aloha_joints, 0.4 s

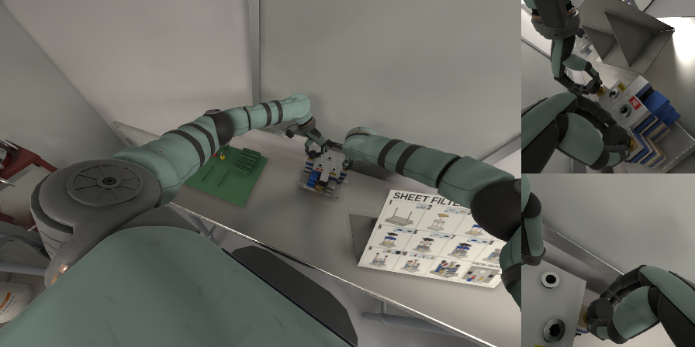R joints 85 16 -98 59 77 -72 112, 593 -12 160, 0 0 -100, 97 -25 0, 26, tips 14 21 104, 18 59 105, 3 59 106. L joints 62 33 -57 54 120 -72 -39, 571 121 160, 0 0 -100, -21 98 -1, 26, tips 15 -20 104, 18 -59 105, 4 -60 105. Torso joints 440. Base. Head 33 54. Camera 58 42 673, 50 32 -81, 54 -84 0
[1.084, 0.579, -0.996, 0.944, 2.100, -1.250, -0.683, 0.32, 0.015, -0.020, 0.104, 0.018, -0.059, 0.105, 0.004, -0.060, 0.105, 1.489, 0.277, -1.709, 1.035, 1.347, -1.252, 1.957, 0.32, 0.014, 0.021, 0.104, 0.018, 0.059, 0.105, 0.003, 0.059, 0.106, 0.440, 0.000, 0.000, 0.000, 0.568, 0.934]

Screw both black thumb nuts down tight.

[1.074, 0.692, -1.121, 1.201, 1.778, -0.948, -0.150, 0.40, 0.014, -0.017, 0.105, 0.019, -0.062, 0.105, 0.003, -0.062, 0.105, 1.471, 0.378, -1.710, 1.124, 1.268, -0.976, 1.549, 0.39, 0.014, 0.018, 0.104, 0.018, 0.062, 0.106, 0.003, 0.063, 0.106, 0.441, 0.000, 0.000, 0.000, 0.567, 0.934]
